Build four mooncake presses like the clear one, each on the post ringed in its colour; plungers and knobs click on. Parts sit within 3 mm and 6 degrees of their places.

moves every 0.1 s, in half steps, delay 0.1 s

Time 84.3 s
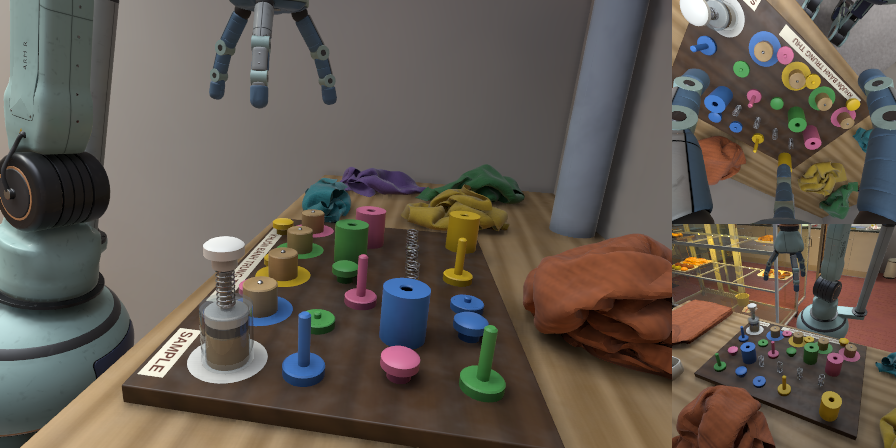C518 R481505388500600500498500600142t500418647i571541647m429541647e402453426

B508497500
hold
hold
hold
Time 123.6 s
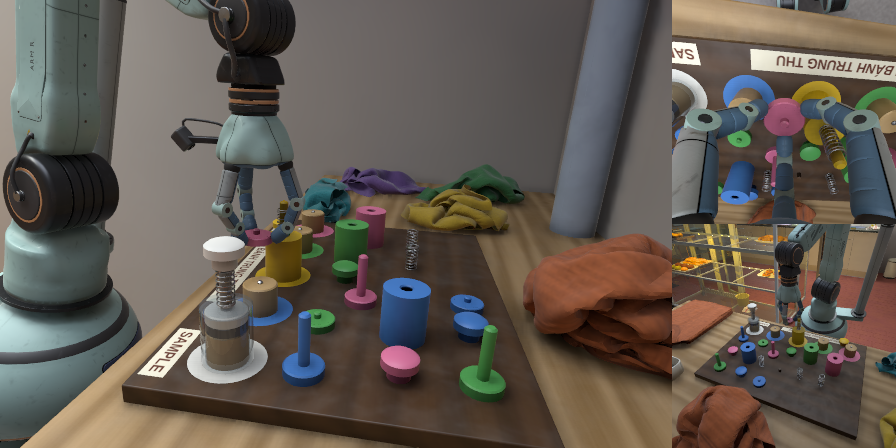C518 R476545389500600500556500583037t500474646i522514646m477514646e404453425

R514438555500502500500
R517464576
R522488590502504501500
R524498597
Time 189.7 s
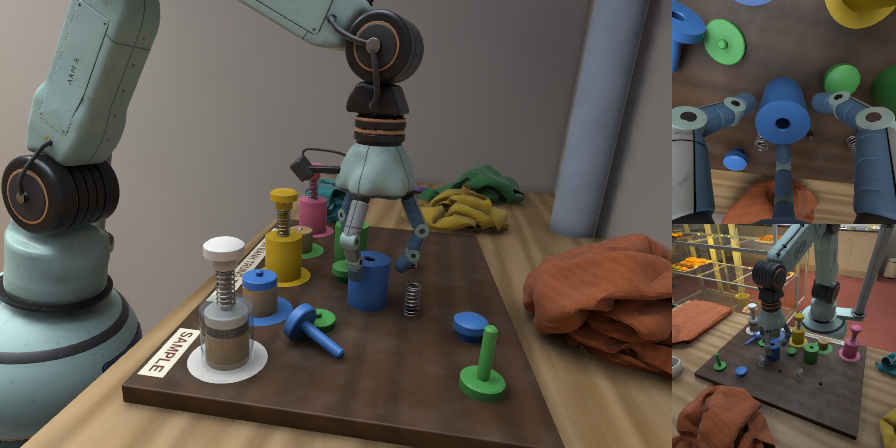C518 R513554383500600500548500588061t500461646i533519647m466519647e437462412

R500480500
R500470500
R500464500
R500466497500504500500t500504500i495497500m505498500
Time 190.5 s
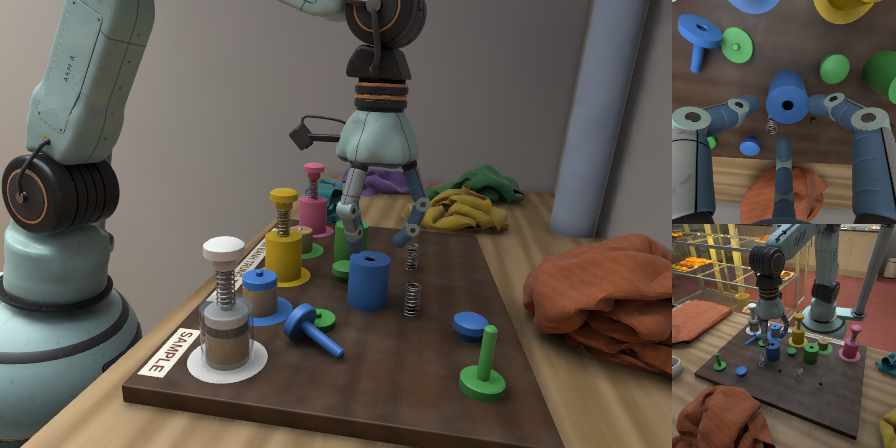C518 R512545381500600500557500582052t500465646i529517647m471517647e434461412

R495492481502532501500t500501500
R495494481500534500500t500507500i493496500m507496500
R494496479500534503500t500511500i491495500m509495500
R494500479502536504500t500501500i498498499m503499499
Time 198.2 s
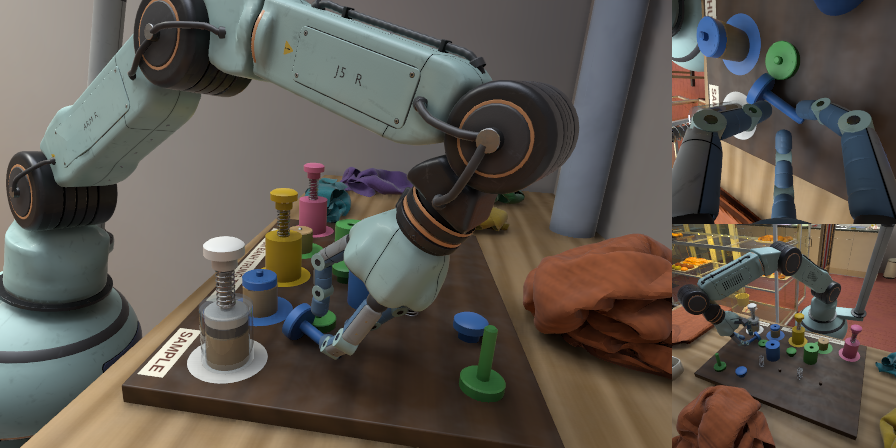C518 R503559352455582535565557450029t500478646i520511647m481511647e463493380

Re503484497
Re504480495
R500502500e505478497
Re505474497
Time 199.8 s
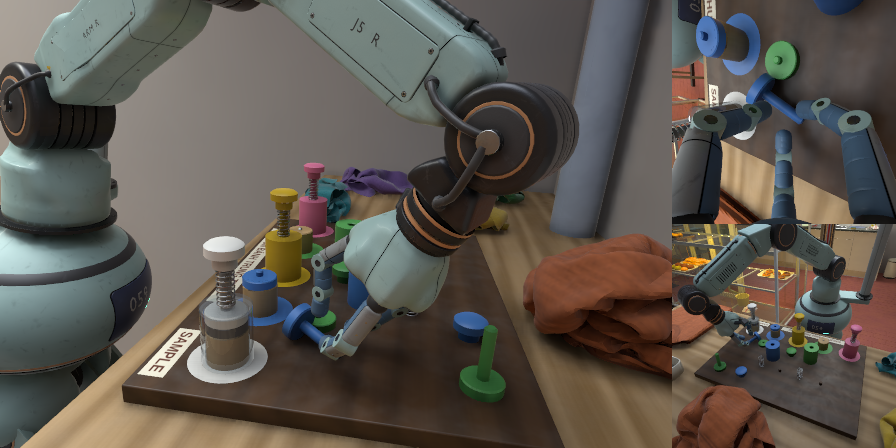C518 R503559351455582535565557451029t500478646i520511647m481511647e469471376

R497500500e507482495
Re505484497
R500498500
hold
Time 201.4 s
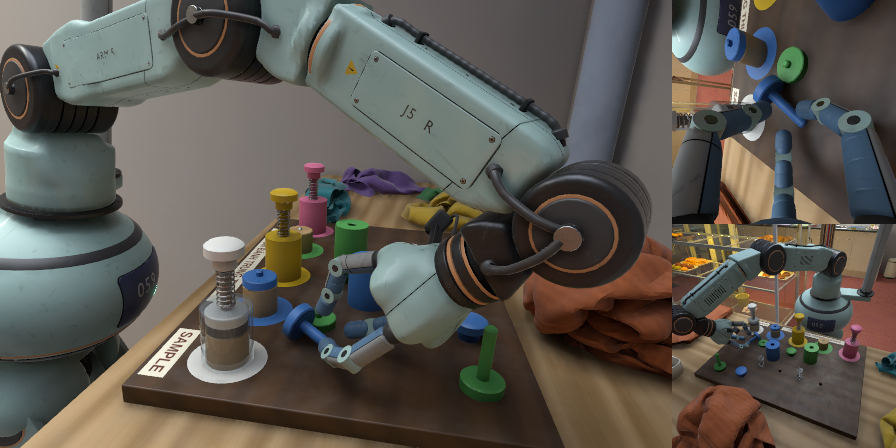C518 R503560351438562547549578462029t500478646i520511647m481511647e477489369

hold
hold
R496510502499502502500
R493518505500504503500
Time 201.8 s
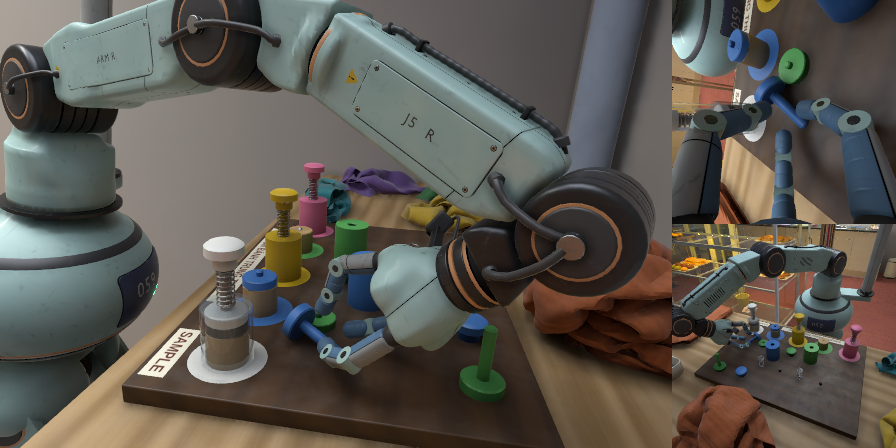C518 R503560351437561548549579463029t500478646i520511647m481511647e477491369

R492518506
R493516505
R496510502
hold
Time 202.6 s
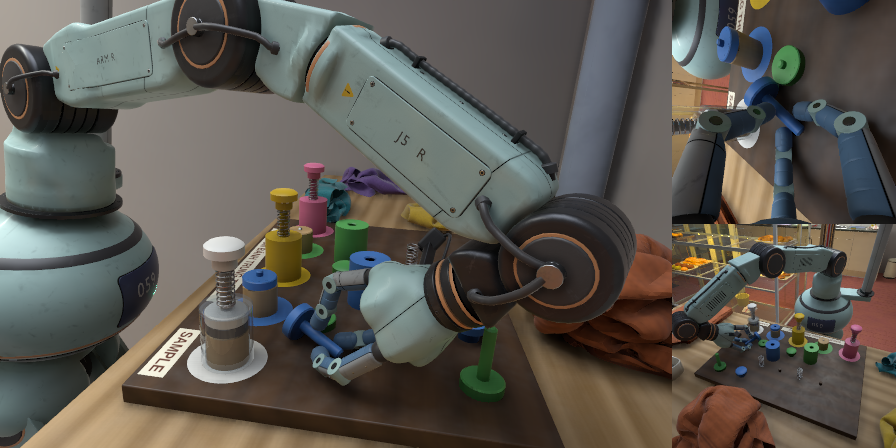C518 R501564352437560549547580462020t500482646i516509647m484509647e477492369

Ri495498500m505498500
Rt500504500i495497500m505497500
Rt500505500i499500499m501500499
Ri500500499m500500499
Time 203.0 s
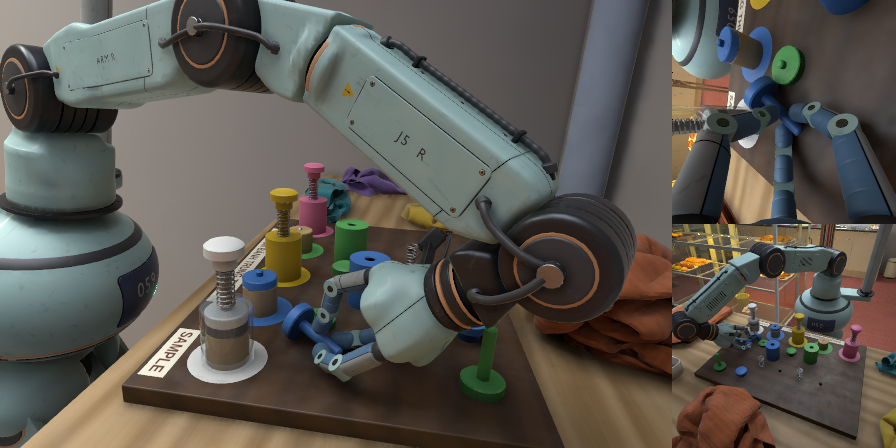C518 R501564352437560549547580462012t500487646i513507648m488507648e477492369

Rt500505500
Rt500501499i495497498m505497498
Rt500503498i490495496m510495496
Rt500503497
Rt500504498i491496496m509496496
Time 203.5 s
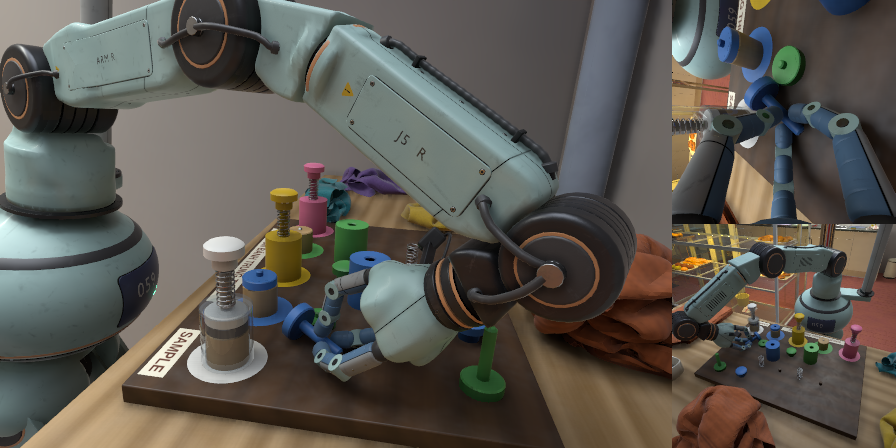C518 R501564352437560549547580462009t500490646i512506647m488506647e477492369

Rt500504498i490497495m510496495
Rt500505498i488496494m512496494
Rt500505497
Ri487496494
R500498500498500499500t500504498m512496494
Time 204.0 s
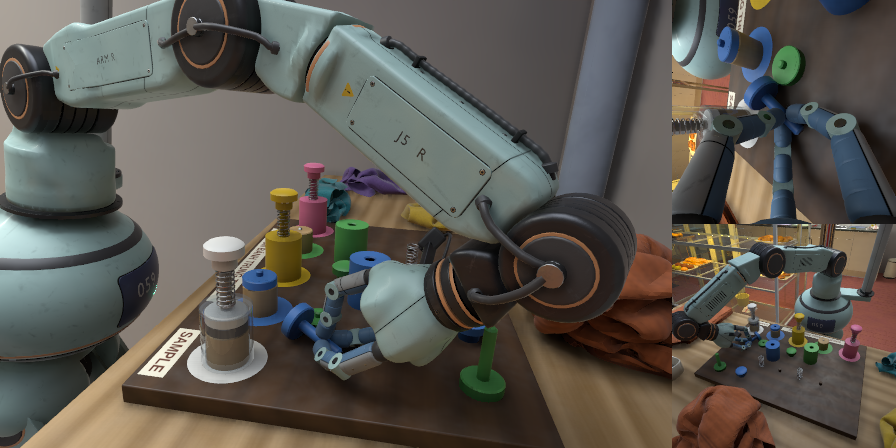C518 R501564352437560549547580462005t500493644i511505646m489505646e477492369

R500488500497500495500t500503499
R499478502493500489500t500502499m513497493
R499470502492500488500
R499468502489500488500
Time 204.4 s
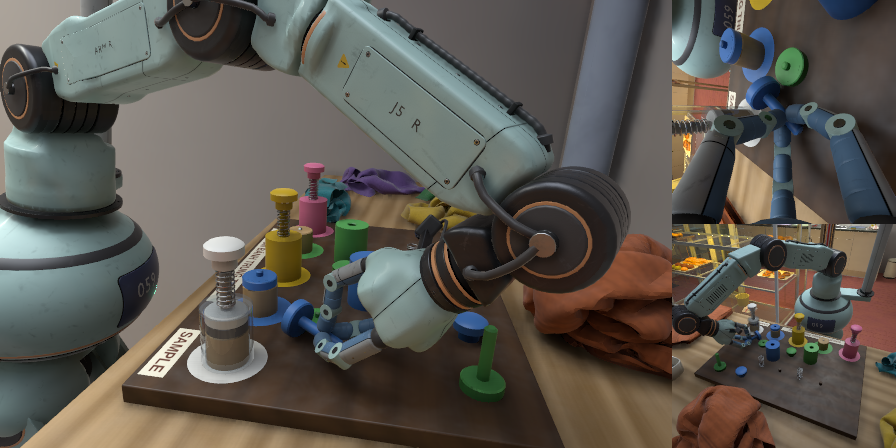C518 R501561352441565547551576459004t500494644i511504646m489504646e476486370

R499466502486500483500i487497493
R499464502482500478500m514497493
R497462500482500475500
R497462500482500475500t500501500i487498494
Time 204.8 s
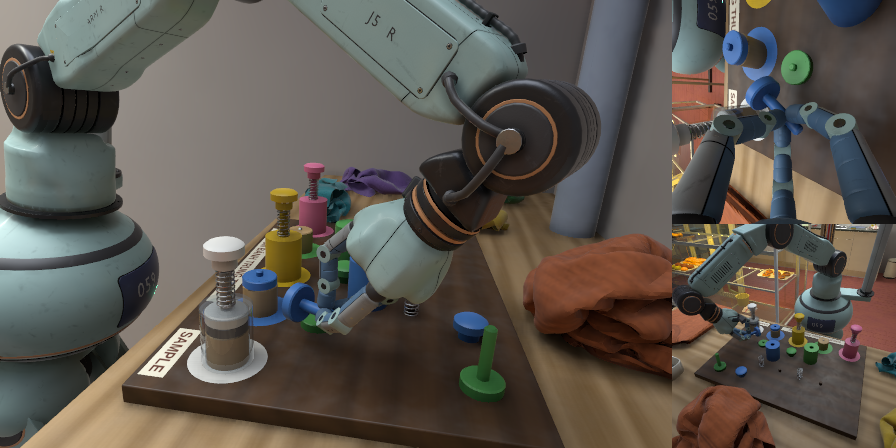C518 R501554352450578539561563452004t500494644i511504646m489504646e471469374

R499462502481500476500m514498494
R499464502481500476500
R500472500481500476500i486498493m514498493
R504482498481500476500
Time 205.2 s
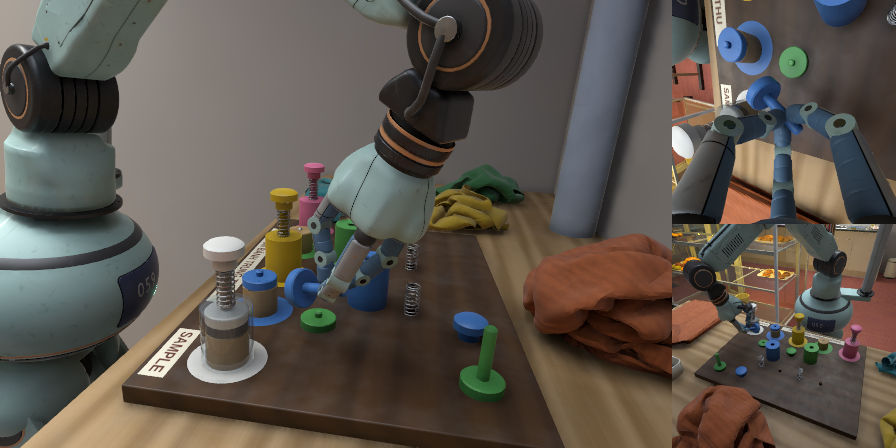C518 R501546352466590527570543444004t500494644i511504646m489505646e463451381

R505486497481500476500
R505486497481500476500t500500499
R504486498482500475500
R504486498482500475500t500499500i486499493
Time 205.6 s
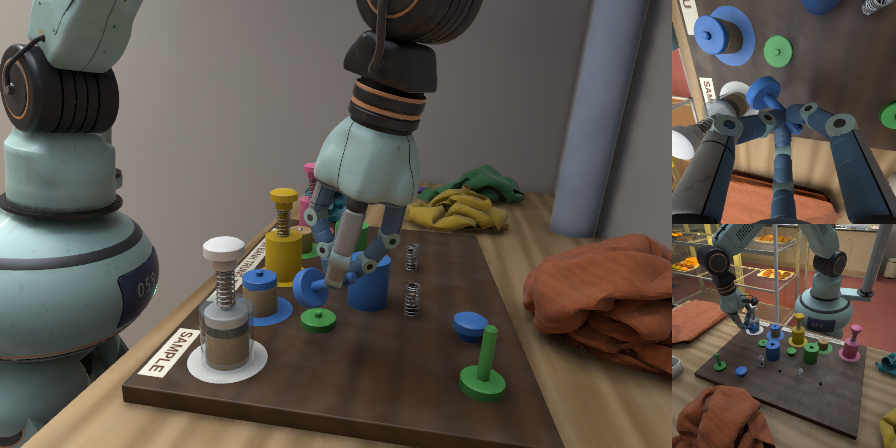C518 R503544351483598513576521439004t500493644i511504646m489504646e455440387

R503488497481500476500m514499493
R504488498481500476500t500504499i489495494m511495494
R505492497479500475500
R507498495479500472500
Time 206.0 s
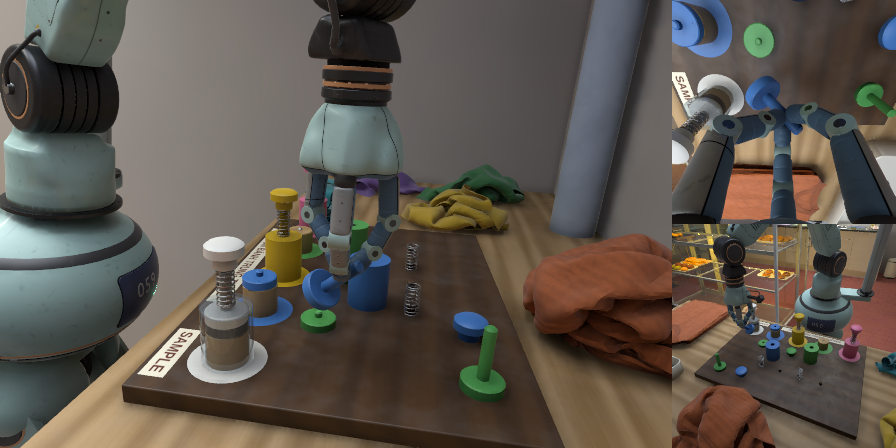C518 R504541350501600499578498438004t500494644i511504646m489504646e447432394

R507500495479500472500t500503498i488496494m512496494
R507500495479500472500
R508500496479500472500i489497494
R508500494478500474500m512497494
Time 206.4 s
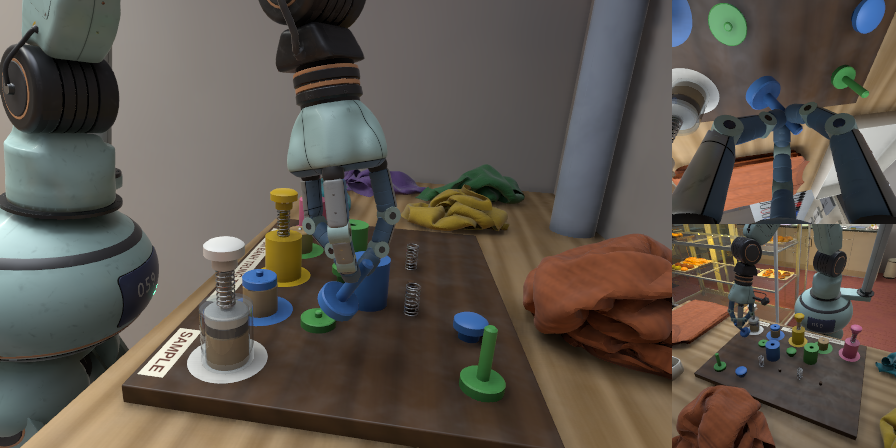C518 R506541349522596483575472440003t500494644i511504646m489504646e440427400

R507500495478500474500
R504502495479500472500
R505502497480500474500i488497494
R507502498480500474500
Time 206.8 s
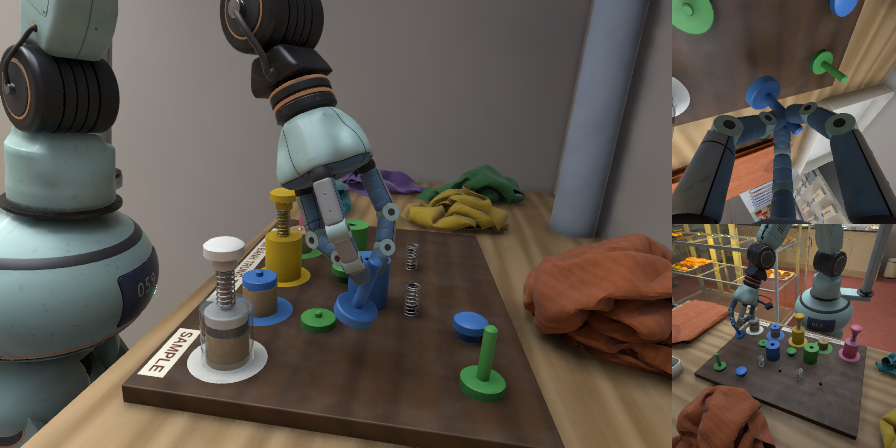C518 R508541347540586468567449447003t500494644i511504646m489504646e436424403

R507502498478500474500
R505502494478500474500
R505502494479500475500i488498494
R505504497482500475500
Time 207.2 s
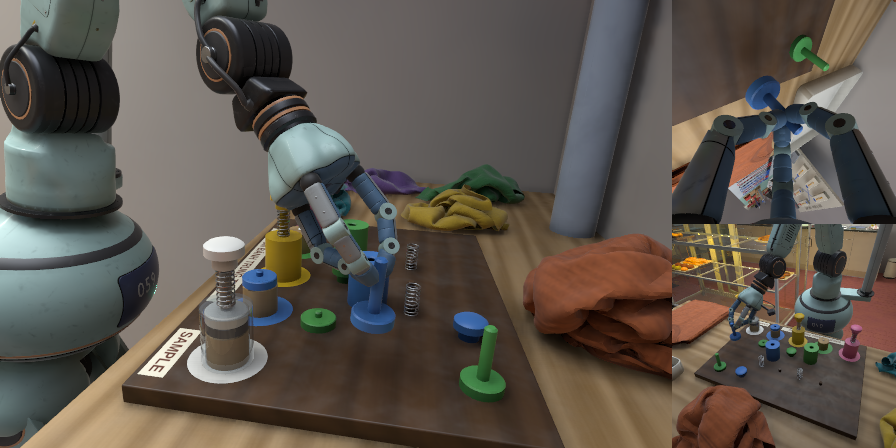C518 R510541346555571456556429456003t500494644i511504646m489504646e437425403

R503520500487500484500
R500538500t500502499
R501546498m512498494
R501542498
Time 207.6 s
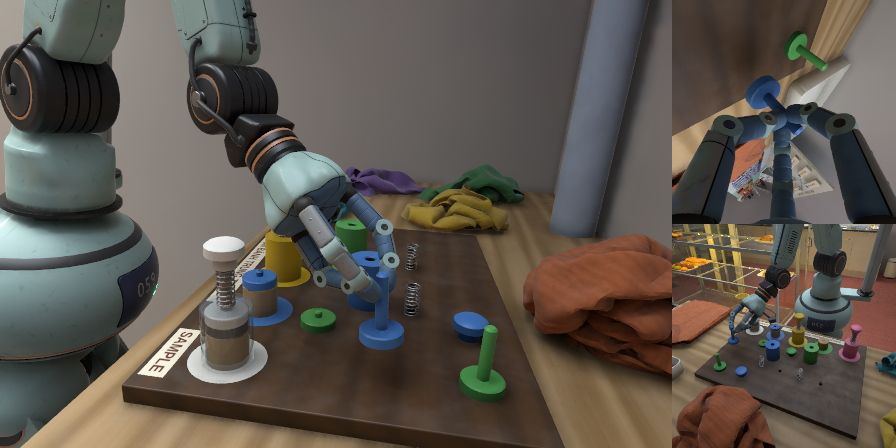C518 R511547346561562451549421462003t500494644i511504646m489504646e443428400

R500526500m513498494
hold
hold
hold
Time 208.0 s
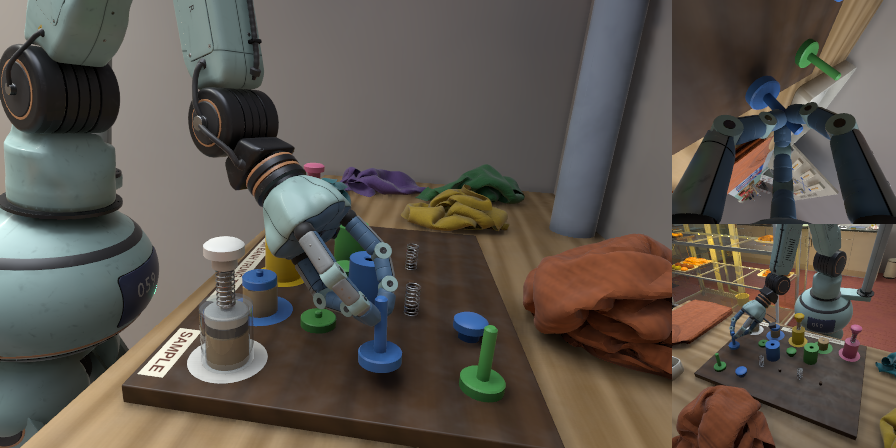C518 R511551346561562451549421462003t500494644i511504646m490504646e448432397

R503510500506500505500
R503520500510500510500
R501518498506500508500
R500512500502500504500
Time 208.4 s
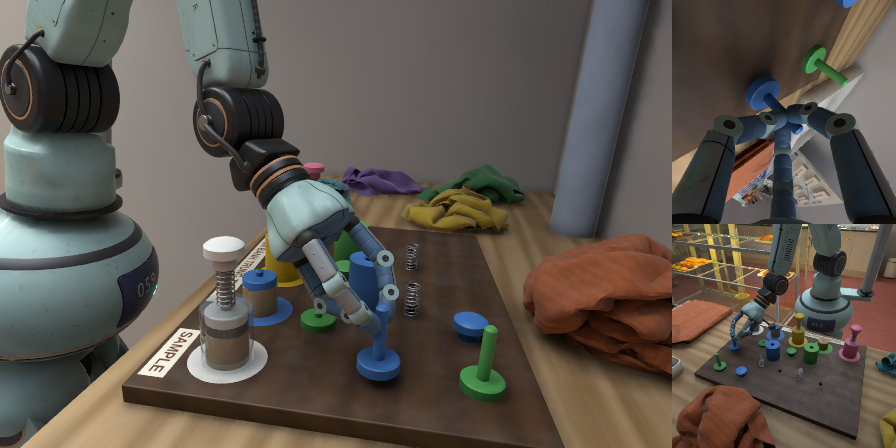C518 R511554346559566453552425459003t500494644i511504646m490504646e449432396

R500508500
R500508500
hold
Ri487498494
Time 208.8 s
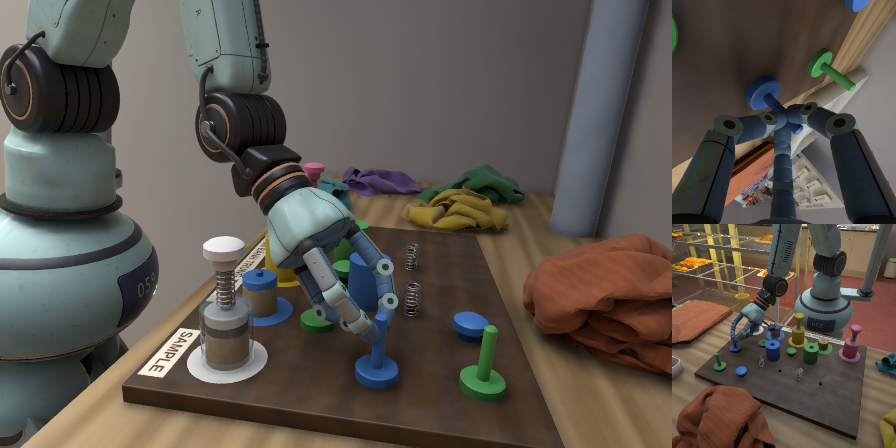C518 R511556346558567454553426459003t500494644i511504646m490504646e450433396

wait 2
Rt500501500i493499497m507499497
R502498501t500500501i500499500m501500500
R502488501t500498500i502501500m498501500
R500478500t500496500i503502500m497502500
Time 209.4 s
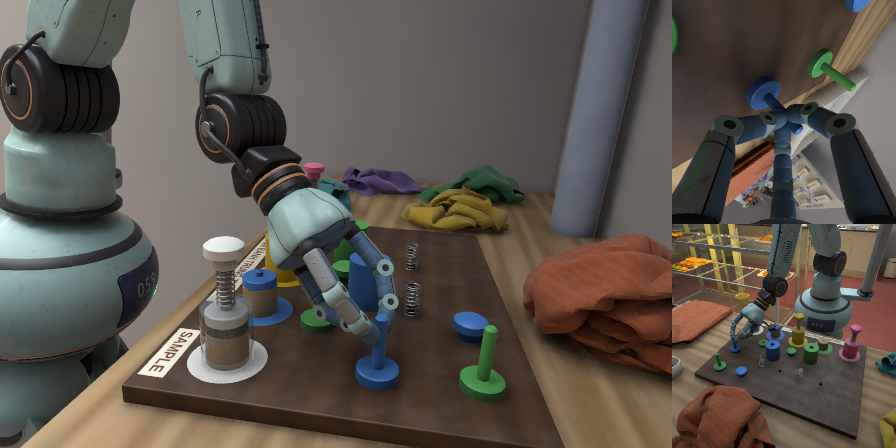C518 R511556346558567454553426459004t500494644i511504646m489504647e450433396

R497474500t500488501i508506500m491506500
R499474502t500483502i512509500m488509500
R500474500t500485502i509507500m491507500
R500472500t500491501
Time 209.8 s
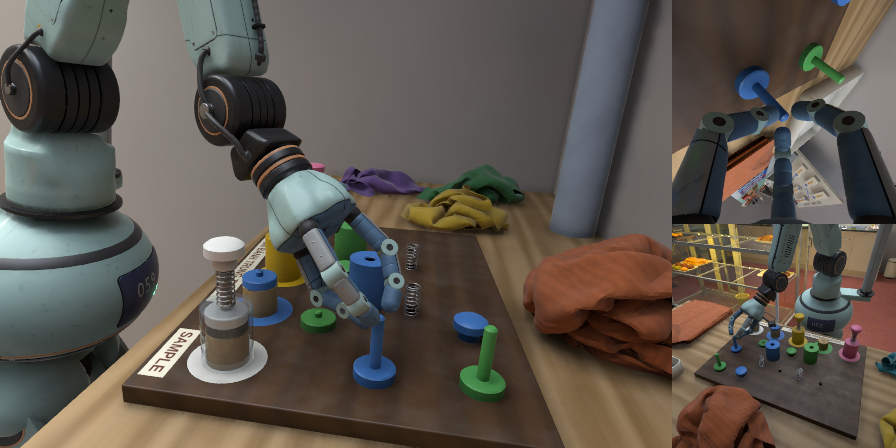C518 R511550346558567454553426459023t500483645i518509646m481509647e446430398

R500462500
R500452500t500498500
R500446500
R500448500
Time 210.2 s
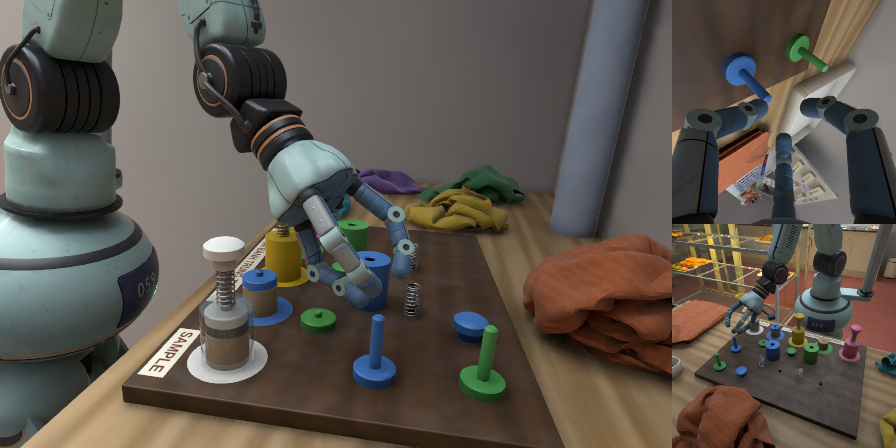C518 R511542346558567454553426459038t500474646i524513646m477513647e440426402

R500448500
R500450500
R500468500
hold
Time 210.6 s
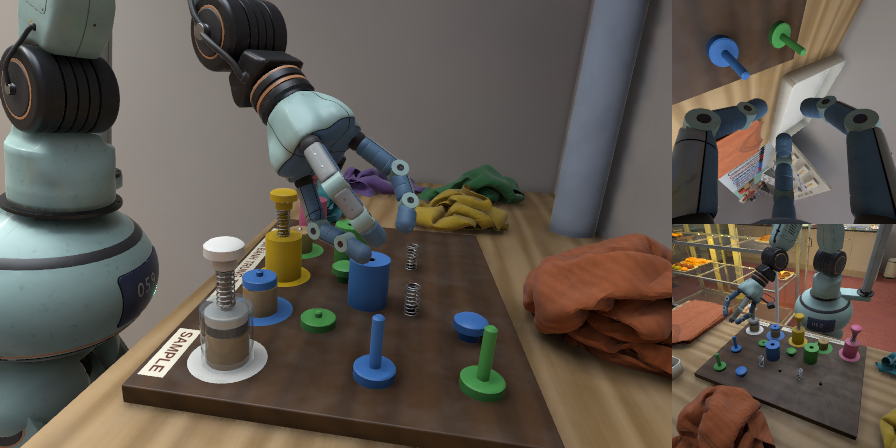C518 R511531346558567454553426459038t500473646i524513646m477513647e431421407

hold
hold
R502496501506494505500
R502492501510490510500
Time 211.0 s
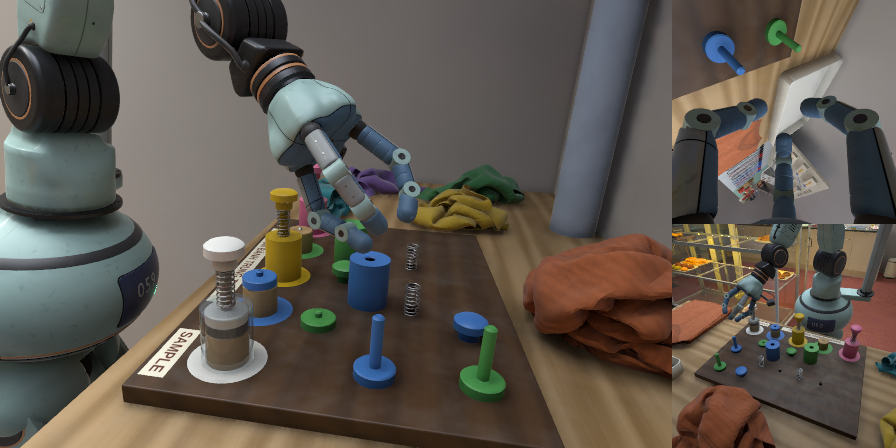C518 R511530346558567454553426459038t500473646i524513646m477513647e430421408

R500492497510490513500
R500496497505492509500
hold
R500500500
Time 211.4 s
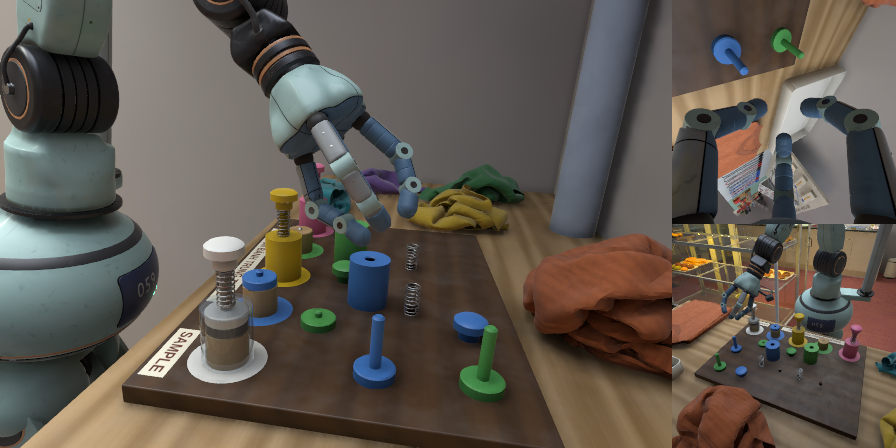C518 R511528346555574461561432458038t500473646i524513646m477513647e429421408

hold
hold
R503502500498498519500t500503500i497499500m503499500
R504506501494496536500t500504500i496498500m504498500
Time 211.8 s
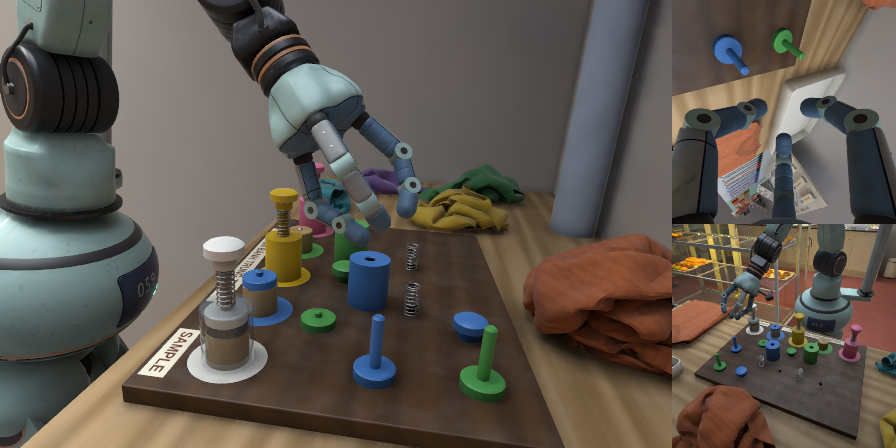C518 R511528346555574462561433459038t500473646i524513646m477513647e429421408

R504512501491488542500t500504500m504498500
R506516499490480544500t500504500i496498500m504497500
R505520497493472543500t500501500i499499500m502499500
R505524497497464544500t500504499i494497498m506497498
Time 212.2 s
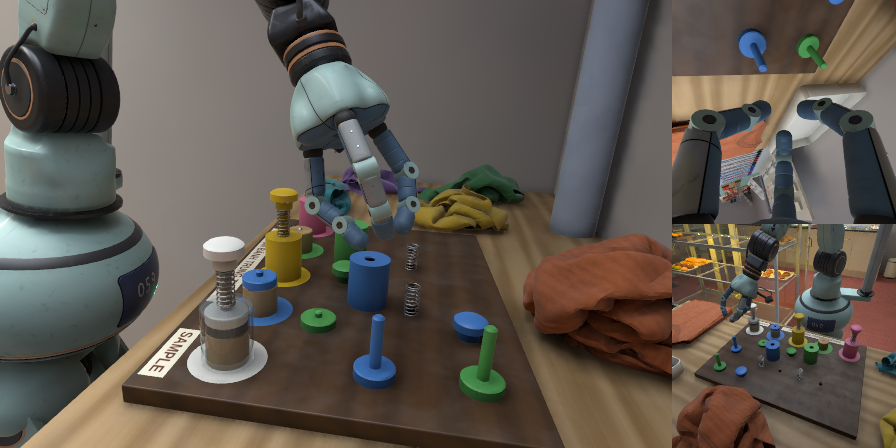C518 R511531346535585460581451469029t500478646i520511646m481511647e433422407

R505528497503458541500t500501499i498499499m502499499
R505530497508454540500t500504499i495497498m505497498
R505530494515454535500t500500501i500500501m500500501
R505530494520454529500t500503500i497498499m504498499
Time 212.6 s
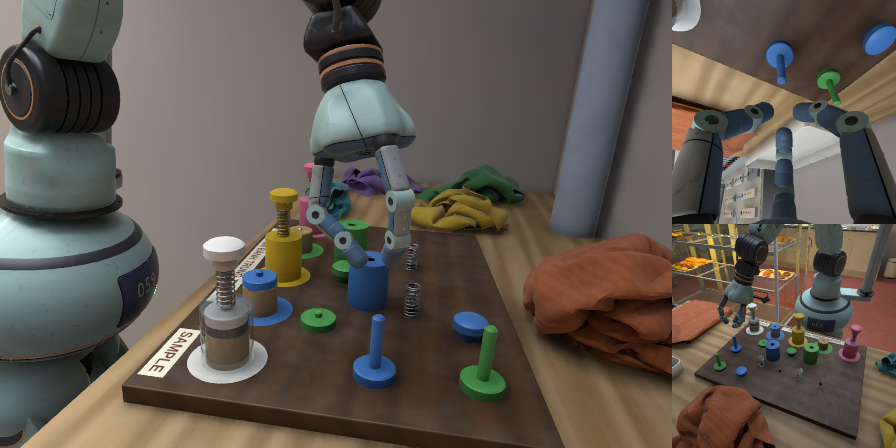C518 R512537345518594470598480496021t500480645i516509645m485509645e442427402

R504530495525456523500t500498501i503502501m498501501
R503528497526458519500t500499500i502501501
R502524494524466515500
R503520497520476514500m498501501
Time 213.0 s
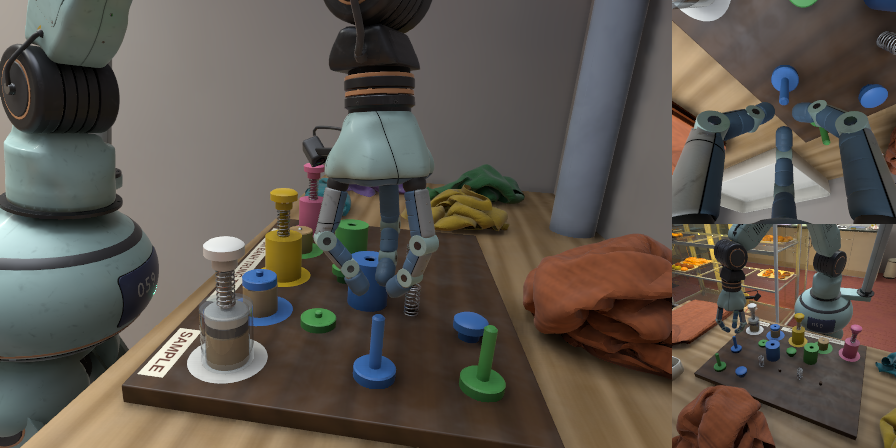C518 R512543345506599490596497526021t500480646i516509646m485509646e450434393

R501514498511488509500
R500508500505496504500
R500504500
hold
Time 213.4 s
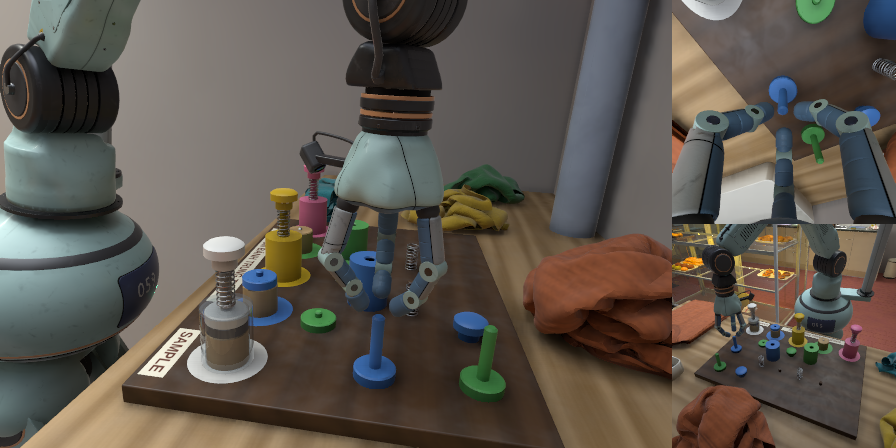C518 R512547345500600501593500537023t500480646i517510646m483510647e454439389

hold
hold
R498506499
R500514497
R500524497
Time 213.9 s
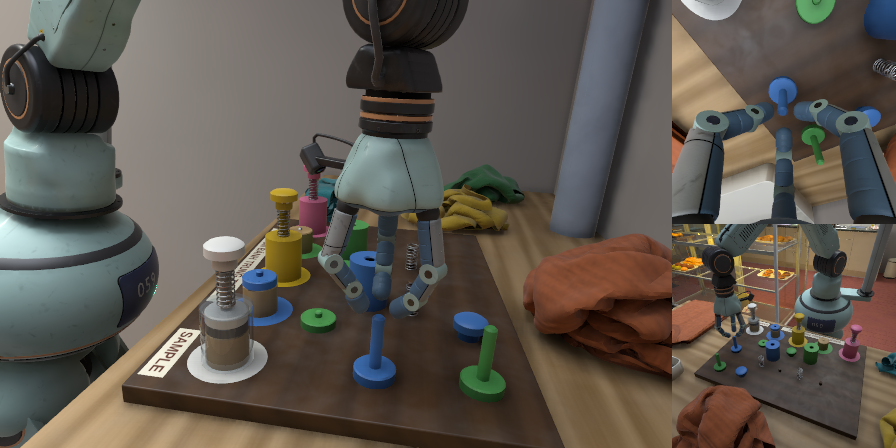C518 R512547345500600501593500537023t500480646i517510646m483510647e454439388

R500530500
R500534500
R500534500t500504500i496498500m504497500
R500530500
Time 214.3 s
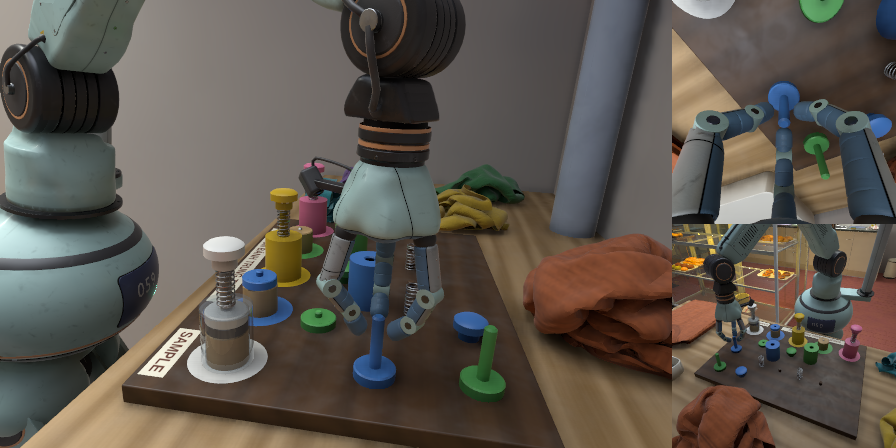C518 R512553344500600501593500537023t500480646i517510646m483510647e456441387

R499522502t500504501i496498500m505497500
R499510502t500504501i496498500m505498500
Rt500504500i496498500m505498500
R500500500t500506500i496498500m505497500
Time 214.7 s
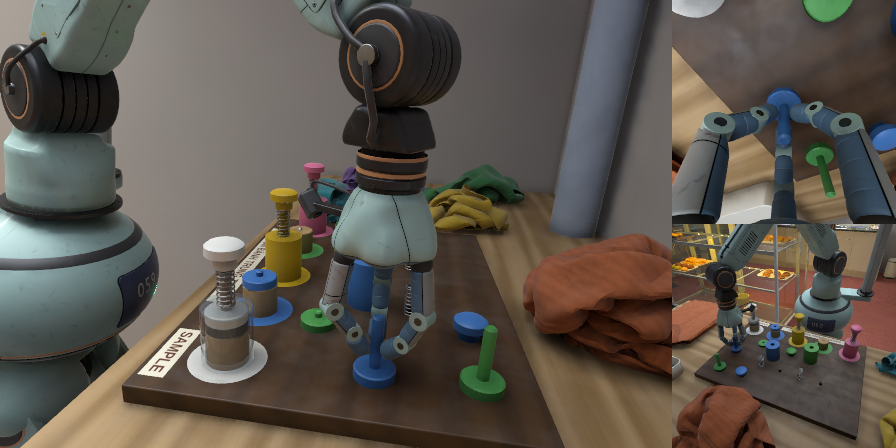C518 R512558344500600501593500537013t500485647i513508647m488507647e458443386

Rt500506500i498499500m501499500
Rt500510494i487492492m513492491
Rt500520487i474485480m526485479
R500498500t500527480i466480469m534480468
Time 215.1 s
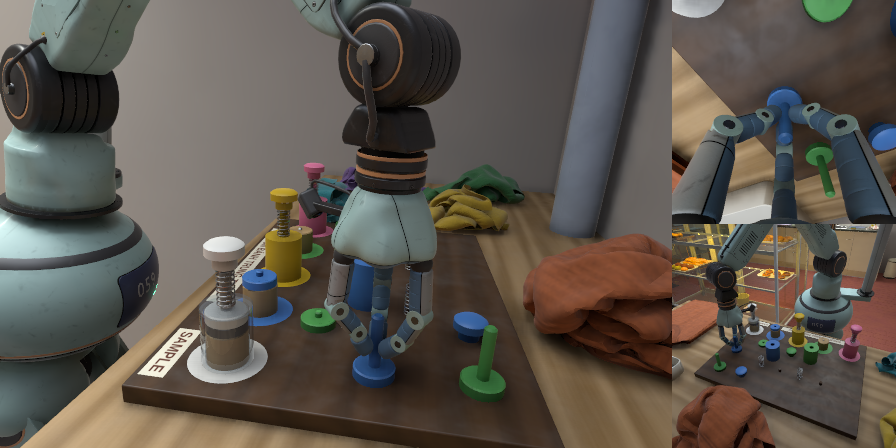C518 R512558344500600501593500537008t500489647i511507647m491506647e458443386

R500484500i467481470m533481470
R496466502500498500500t500526482i468481471
R485448511500490500500m532481471
R473436524500484500500t500525482i468480471
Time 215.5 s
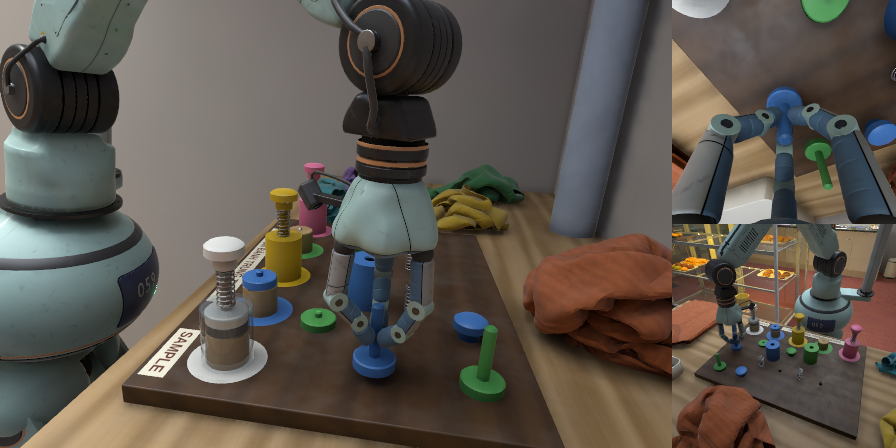C518 R512555344500600501593500537005t500490646i510507646m492505646e456442387

R460440537500476500500
R448454548500468500500
R445468551500466500500
R445478551500466500500
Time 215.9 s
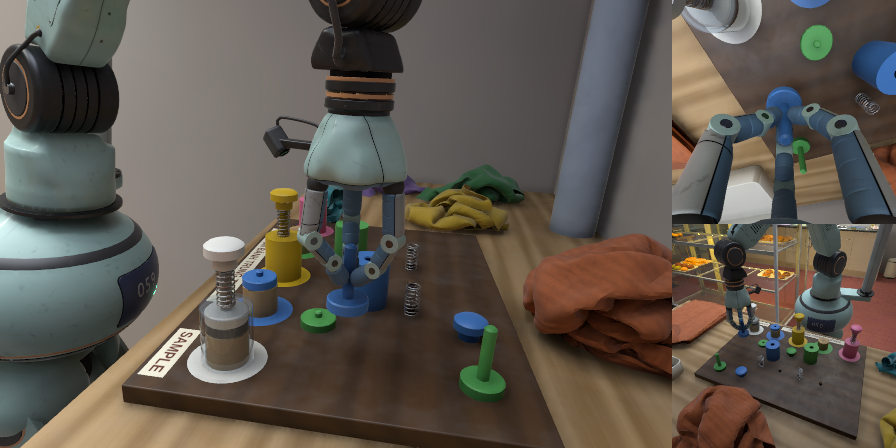C518 R504543352500600500585500553005t500490645i510506646m492505646e446431395

R443486551502466501500
R441492553502466501500
R444494550500466500500
R444498550499466502500
